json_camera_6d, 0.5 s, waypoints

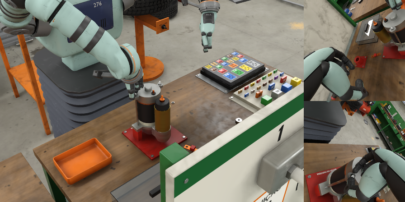R -48 -16 1052, 3 80 60, 32 -58 75, 5, tips 14 26 91, 15 51 91, 6 37 54. L 169 -166 1119, 3 80 60, 3 -60 80, 15, tips 14 -20 91, 14 -59 92, 6 -37 62. Base. Camera 795, -3 -80 -60
{"right": {"position": [-0.048, -0.016, 1.052], "rotation": [-0.947, -0.168, 0.274, 0.320, -0.577, 0.751], "gripper": 0.005, "thumb": [0.014, 0.026, 0.091], "index": [0.015, 0.051, 0.091], "middle": [0.006, 0.037, 0.054]}, "left": {"position": [0.169, -0.166, 1.119], "rotation": [-0.999, 0.010, 0.043, 0.028, -0.601, 0.798], "gripper": 0.015, "thumb": [0.014, -0.020, 0.091], "index": [0.014, -0.059, 0.092], "middle": [0.006, -0.037, 0.062]}, "base": [0.000, 0.000, 0.000]}

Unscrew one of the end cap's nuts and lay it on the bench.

{"right": {"position": [-0.048, -0.015, 1.052], "rotation": [-0.759, -0.366, 0.539, 0.650, -0.469, 0.597], "gripper": 0.006, "thumb": [0.014, 0.026, 0.091], "index": [0.015, 0.052, 0.091], "middle": [0.006, 0.037, 0.061]}, "left": {"position": [0.169, -0.167, 1.119], "rotation": [-0.999, 0.010, 0.043, 0.028, -0.601, 0.799], "gripper": 0.016, "thumb": [0.014, -0.020, 0.091], "index": [0.014, -0.059, 0.092], "middle": [0.006, -0.037, 0.062]}, "base": [0.000, 0.000, 0.000]}
